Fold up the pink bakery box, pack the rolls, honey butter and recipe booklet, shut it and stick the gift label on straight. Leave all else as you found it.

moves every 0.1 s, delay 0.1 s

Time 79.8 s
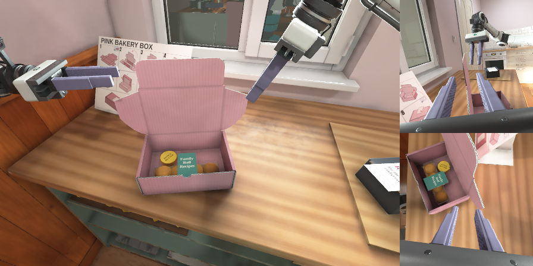C541 R533554351466593510533502594036e597526296 L450545353600500509509498400044e385532273

R500503524498471492500
R499510525499474492500
R499510517500484494500
hold
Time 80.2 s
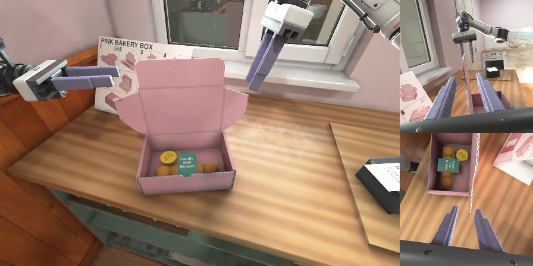C541 R533555360475597493492505600036e577520303 L450545353600500509509498400044e385532273

R502501502502500499500
hold
hold
hold
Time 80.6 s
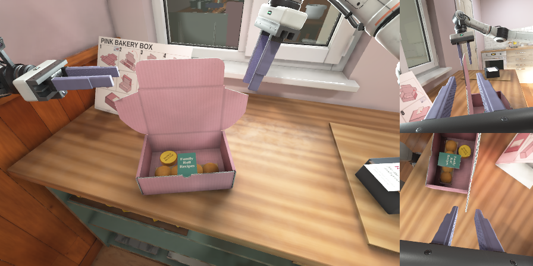C541 R533556361476597494491504599036e577521303 L450545353600500509509498400044e385532273

hold
R498510501500502500494 L518501506502500501492
R496519501499503500482 L536502512503501501478
R496523500499502500500 L543502510
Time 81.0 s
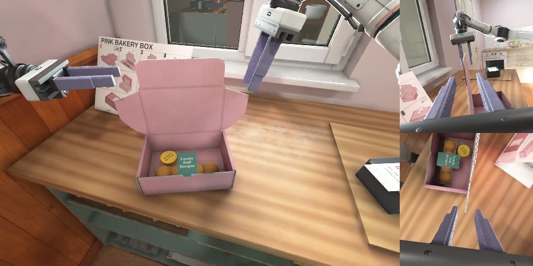C541 R533557362476597495492504600036e578522303 L453545354600500509509500400044e387532274

R495522499500501500476 L538501505501500500468
R495516498 L526500502
R497511499500500500480 L516500501500500500488
L507500501
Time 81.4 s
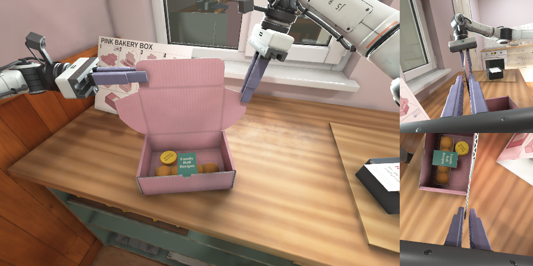C541 R530567361476597494494504600004e580527303 L469546357600500508508502400004e392532279

L504501499503500500500
L504502493523500502500
L504504486543500503500e486506489
L504508484552500504500e485510488
